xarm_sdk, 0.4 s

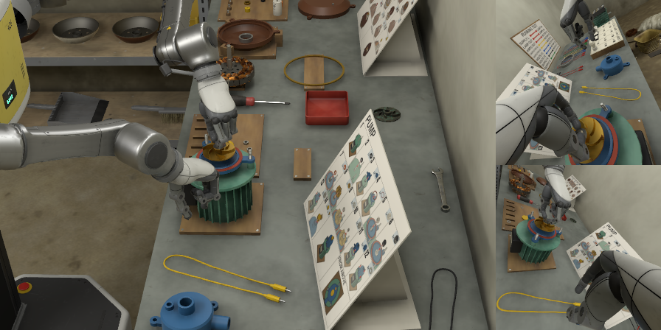R 576 -326 226, 0 0 -100, 71 70 0, 13, tips 15 30 134, 16 71 135, 7 47 81, -11 43 72. L 591 -48 189, 0 1 -100, -49 87 1, 0, tips 18 -39 123, 19 -63 123, 7 -47 73, -11 -44 65. Base. Camera 798 -1569 1246, -7 80 -59, 100 6 -4
right.set_servo_cartesian([576.0, -326.1, 225.8, 179.8, 0.1, 134.4])
right.set_gripper_position(109)
right.move_thumb(15.1, 29.6, 134.3)
right.move_index(16.1, 71.5, 135.1)
right.move_middle(6.8, 46.8, 80.7)
right.move_ring(-11.0, 43.2, 71.5)
left.set_servo_cartesian([591.1, -48.2, 188.9, 179.5, 0.5, -150.7])
left.set_gripper_position(0)
left.move_thumb(17.8, -39.4, 122.6)
left.move_index(18.8, -62.9, 123.0)
left.move_middle(7.2, -47.5, 73.3)
left.move_ring(-10.7, -43.6, 65.3)
base.move(0.0, 0.0, 0.0)

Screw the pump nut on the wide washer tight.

right.set_servo_cartesian([576.0, -326.8, 225.4, 179.8, 0.0, 134.4])
right.set_gripper_position(106)
right.move_thumb(15.4, 30.1, 134.4)
right.move_index(15.9, 71.6, 135.1)
right.move_middle(6.9, 46.8, 80.0)
right.move_ring(-11.0, 43.2, 71.6)
left.set_servo_cartesian([594.1, -48.0, 188.3, 179.9, 0.3, -188.2])
left.move_thumb(18.8, -49.8, 118.9)
left.move_index(19.9, -55.6, 120.1)
left.move_middle(7.2, -47.5, 68.9)
left.move_ring(-10.7, -44.7, 62.3)
base.move(-0.1, -0.2, 0.0)
